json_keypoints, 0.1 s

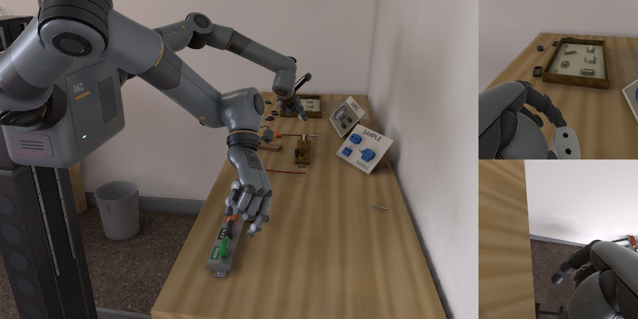R 520 -198 153, -36 -23 -90, 68 -72 -9, 35, tips 17 11 124, 27 81 125, 6 44 75, -13 40 67. L 559 701 79, 49 26 -83, 54 -84 5, 25, tips 16 -17 123, 26 -73 125, 6 -45 63, -14 -42 56. Base. Camera 682 -889 592, -21 89 -40, 98 22 -2
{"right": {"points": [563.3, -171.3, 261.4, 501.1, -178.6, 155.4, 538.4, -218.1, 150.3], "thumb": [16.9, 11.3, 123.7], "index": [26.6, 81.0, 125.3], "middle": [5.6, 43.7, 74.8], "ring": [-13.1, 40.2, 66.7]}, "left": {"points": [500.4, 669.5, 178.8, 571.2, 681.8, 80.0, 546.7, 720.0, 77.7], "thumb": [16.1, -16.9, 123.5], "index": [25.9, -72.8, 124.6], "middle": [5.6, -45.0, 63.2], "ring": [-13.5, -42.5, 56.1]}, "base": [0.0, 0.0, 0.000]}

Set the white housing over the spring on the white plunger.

{"right": {"points": [563.5, -171.7, 261.2, 501.3, -178.9, 155.3, 538.7, -218.5, 150.2], "thumb": [17.0, 11.1, 123.7], "index": [26.4, 81.2, 125.3], "middle": [5.6, 43.7, 74.1], "ring": [-13.3, 40.1, 66.3]}, "left": {"points": [507.7, 632.0, 193.8, 564.2, 656.2, 89.6, 544.1, 678.9, 88.4], "thumb": [19.3, -31.4, 121.5], "index": [24.9, -59.8, 121.7], "middle": [5.6, -44.6, 63.4], "ring": [-13.4, -42.1, 56.4]}}
